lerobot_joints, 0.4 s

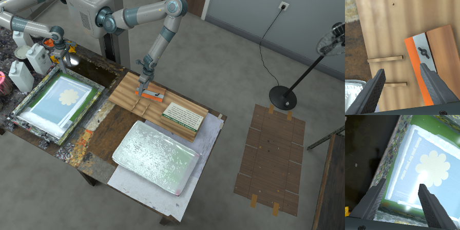R joints 97 6 -99 131 -103 77 10, 386 81 142, 17 16 -97, 88 43 22, 65. L joints 34 133 -89 141 73 -21 -61, 180 559 106, 25 -2 -97, -96 -16 -25, 70. Torso joints 695. Base. Camera 908 1150 1579, -42 -20 -88, -59 80 11
{"right_j1.pos": 97.2, "right_j2.pos": 6.4, "right_j3.pos": -99.1, "right_j4.pos": 130.5, "right_j5.pos": -103.5, "right_j6.pos": 77.1, "right_j7.pos": 9.8, "right_grip.pos": 51, "left_j1.pos": 33.6, "left_j2.pos": 133.5, "left_j3.pos": -88.6, "left_j4.pos": 141.0, "left_j5.pos": 72.7, "left_j6.pos": -20.7, "left_j7.pos": -61.2, "left_grip.pos": 55, "t1.pos": 694.7, "forward.pos": 0.0, "left.pos": 0.0, "turn_left.pos": 0.0}

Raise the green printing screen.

{"right_j1.pos": 89.3, "right_j2.pos": 2.9, "right_j3.pos": -104.7, "right_j4.pos": 124.5, "right_j5.pos": -99.5, "right_j6.pos": 78.6, "right_j7.pos": 23.0, "right_grip.pos": 51, "left_j1.pos": 32.8, "left_j2.pos": 129.9, "left_j3.pos": -82.3, "left_j4.pos": 141.1, "left_j5.pos": 76.3, "left_j6.pos": -6.2, "left_j7.pos": -71.7, "left_grip.pos": 55, "t1.pos": 695.0, "forward.pos": 0.0, "left.pos": -0.1, "turn_left.pos": 0.0}
